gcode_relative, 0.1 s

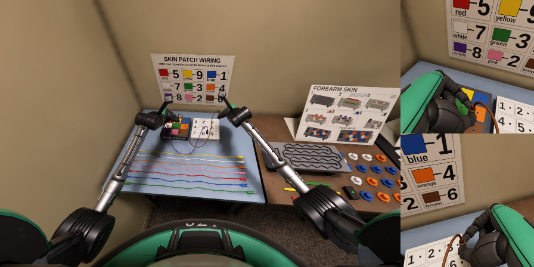R 603 -103 146, 39 48 -78, 78 -62 0, 0, tips 14 36 124, 16 58 125, 7 45 64, -10 43 57, -22 42 52. L 575 118 148, 32 -55 -77, -86 -50 1, 0, tips 14 -36 124, 16 -58 125, 7 -44 65, -10 -42 58, -21 -41 53. Base. Head 0 49. Camera 89 0 617, 64 0 -77, 0 -100 0

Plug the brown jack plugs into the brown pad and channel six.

T1 G91 G1 X0.9 Y1.0 Z-16.0 A0.0 B-0.2 C-0.1 S0.0
T1 M100 (thumb) 0.1 1.0 0.0
T2 G91 G1 X0.6 Y-1.6 Z-16.0 A0.0 B0.0 C0.0 S0.0
T2 M100 (thumb) 0.2 -1.2 -0.3
T2 M100 (index) 0.0 0.9 -0.5
T2 M100 (middle) 0.0 -1.0 -1.7
T2 M100 (little) -0.4 -1.0 -1.2
